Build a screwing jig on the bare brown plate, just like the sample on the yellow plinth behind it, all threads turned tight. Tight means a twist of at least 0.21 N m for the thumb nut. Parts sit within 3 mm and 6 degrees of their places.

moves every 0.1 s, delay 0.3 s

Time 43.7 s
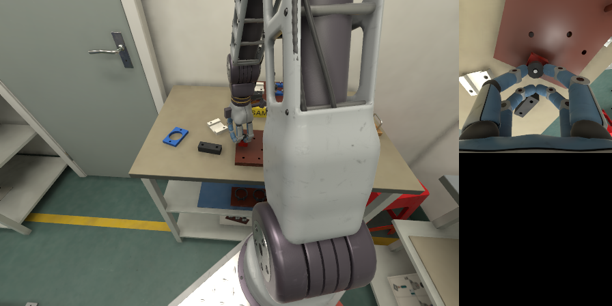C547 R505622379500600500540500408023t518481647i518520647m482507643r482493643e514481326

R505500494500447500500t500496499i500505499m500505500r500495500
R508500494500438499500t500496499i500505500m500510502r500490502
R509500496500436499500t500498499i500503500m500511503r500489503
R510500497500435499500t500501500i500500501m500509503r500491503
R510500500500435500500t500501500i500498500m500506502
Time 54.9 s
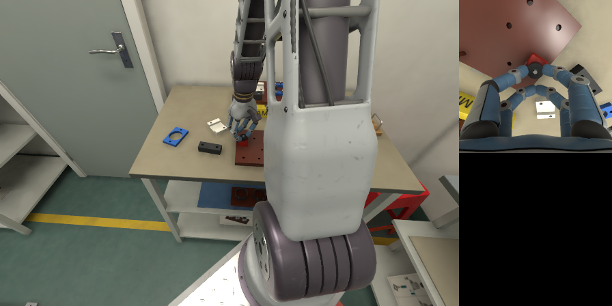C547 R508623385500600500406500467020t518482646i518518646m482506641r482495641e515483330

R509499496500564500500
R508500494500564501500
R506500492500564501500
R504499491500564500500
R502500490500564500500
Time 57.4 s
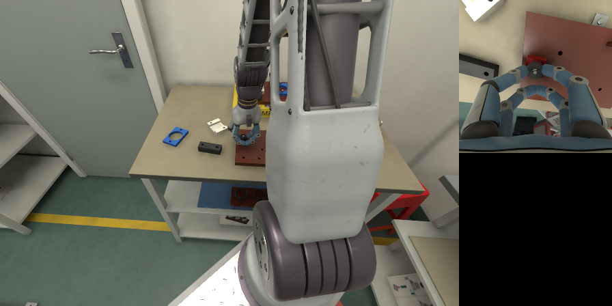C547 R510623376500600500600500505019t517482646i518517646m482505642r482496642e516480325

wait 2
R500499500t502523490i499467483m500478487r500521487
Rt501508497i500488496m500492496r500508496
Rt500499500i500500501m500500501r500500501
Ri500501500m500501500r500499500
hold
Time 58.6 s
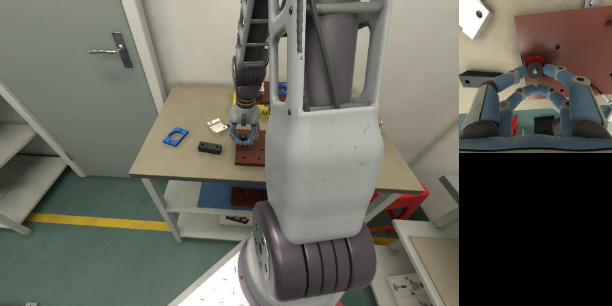C547 R509622376501600500599499487026t516479646i518521646m482508642r482493642e515480325

R511483503t501500501m500509503r500490503
R523485506t500502500
R538488508t500502500i500499500m500503501
R549492511
R555495512r500499500
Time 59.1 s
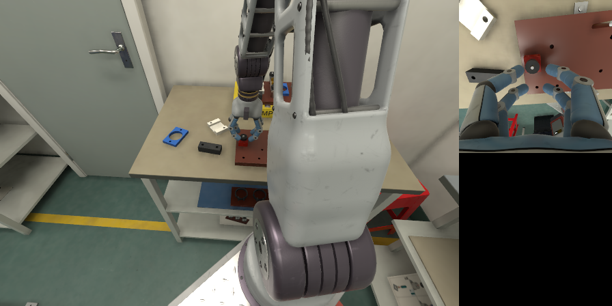C547 R513615377501600500599499487034t518475647i518525647m482522646r482478646e518477320

R556497513m500501500
R555498513
R555499512
R555500512
R556500512
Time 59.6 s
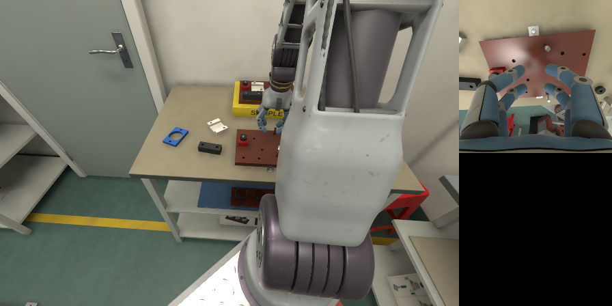C547 R539613383500600500599500487032t518476646i518524647m482524647r482477646e530478321

R556501513
R556502513
R555503513
R555503512
R555505512
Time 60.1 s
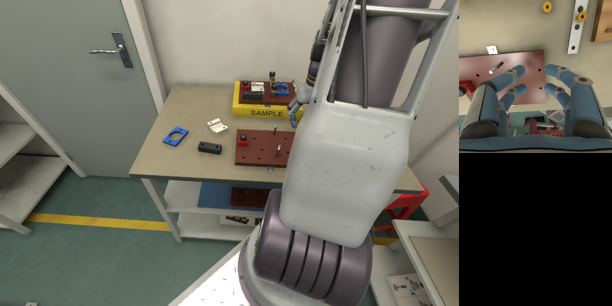C547 R567613389500600500599500487032t518476646i518524647m482524647r482476646e543483327

R554507512
R546508511
R537508509
R525507506
R516507503
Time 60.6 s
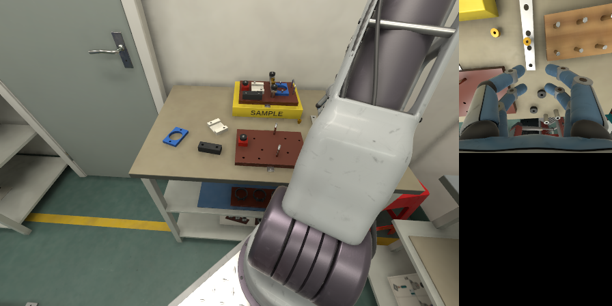C547 R593616395500600500599500487032t518476646i518524647m482524647r482476646e557492333

R507505502
R503504501
hold
hold
R500500500
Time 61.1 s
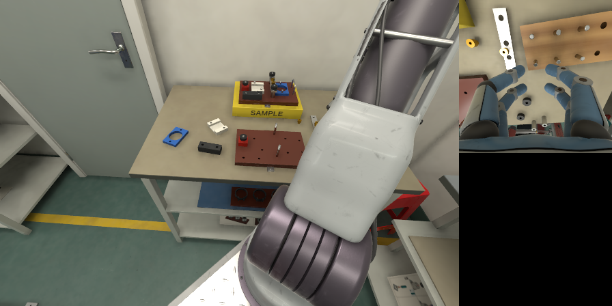C547 R601619397500600500599500487032t518476646i518524647m482524647r482476646e561496335

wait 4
R500506499t500503500i500496500m500496500r500503500
R500511499t500505500i500494500m500495500r500504500
R500517499m500495500r500504500
R500517499t500505500i500494500m500495500r500504500
R500515499t500504500m500496500r500504500
R500509499t500501500i500498500m500499500r500501500
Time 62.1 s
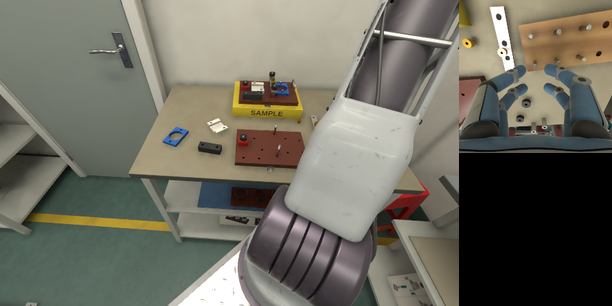C547 R601622397500600500599500487024t518480646i518520647m482520647r482479646e562497336

R500505499t500505498i500491497m500491497r500508498
Rt500501500i500499500m500499500r500501500
Rt500502500i500497499m500497499r500502499
Rt500505498i500493497m500492497r500507497
Rt500499501i500503501m500502501r500500501
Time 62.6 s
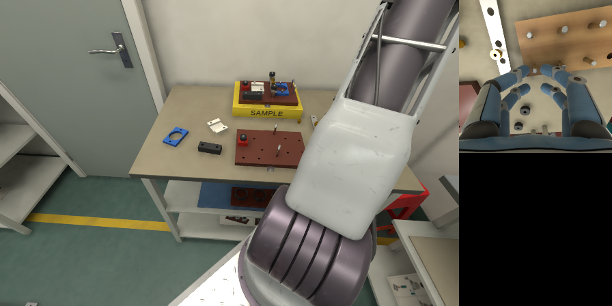C547 R601627396500600500599500487011t518485646i518512646m482513645r482485646e564499338

Rt500501501i500500502m500500502r500500502
Rt500497501i500504501m500500502r500500502
Ri500501500r500503500
Rt500498500m500495500r500505500
Rm500495500r500504500
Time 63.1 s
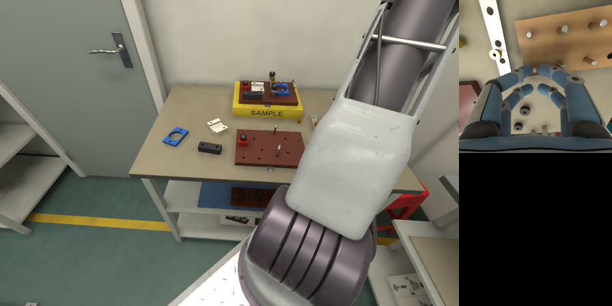C547 R601627396500600500599500487010t518486646i518512647m482512646r482486646e564499338

Rm500495500r500504500
Rm500496500r500505500
Rt500501500i500499500m500499500r500501500
Rt500505499i500494498m500494497r500506497
Rt500501500i500499500m500498499r500502499
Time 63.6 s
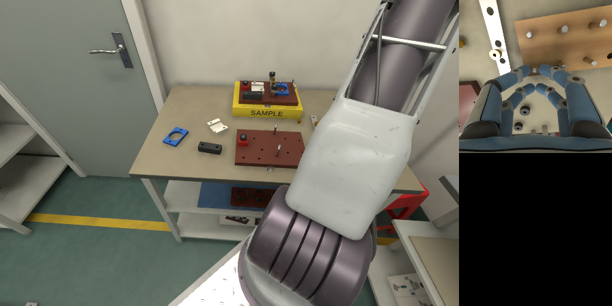C547 R601627396500600500599500487012t518485646i518513646m482506647r482492647e564499338

Rt500503501i500497501r500503500
Rt500504500i500498501
Rt500505500i500496501
Rt500501499i500498499m500497499r500503499
Rt500504498i500492496m500492496r500508496
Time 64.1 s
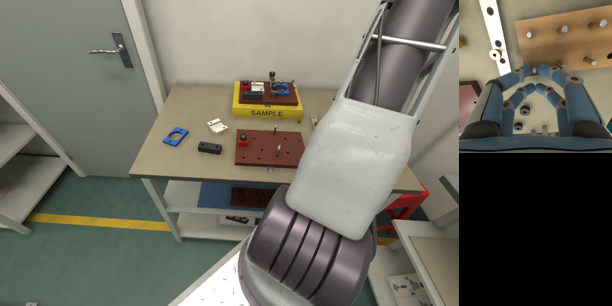C547 R601627396500600500599500487006t518488647i518510647m482506647r482493647e564499338

Rt500507496i500489494m500488494r500512494
R500499500t500507497i500490496
R500496500m500489495
R500490501
R500485500
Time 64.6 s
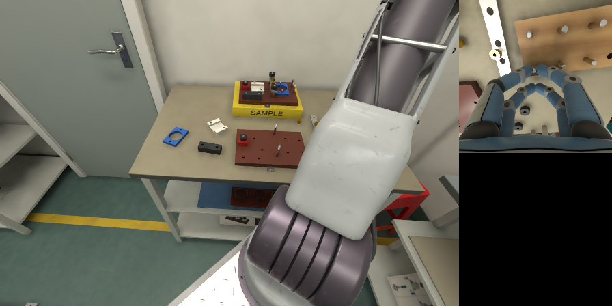C547 R601627396500600500599500487003t518489646i518509646m482506646r482494646e563499338

R495482498
R485482494
R472484489
R461486484500499500500
R453489480
